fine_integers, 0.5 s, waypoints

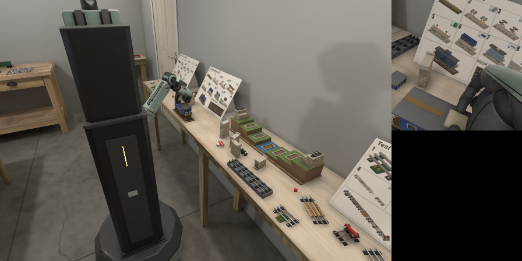R 297 -478 93, 32 3 -95, 3 -100 -2, 13, tips 23 34 129, 24 77 131, 8 54 76, -13 52 67. Base. Camera -1053 45 692, 79 -36 -50, -42 -91 -1
29731,-47824,9349,-30786,-346,-5021,1300,2338,3351,12882,2383,7686,13065,796,5437,7557,-1333,5218,6729,0,0,0

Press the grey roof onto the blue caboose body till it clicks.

29553,-47583,7125,-30726,-300,-4954,0,2360,4413,12443,2563,6483,12545,798,5358,7618,-1332,5227,6732,14,1,-4
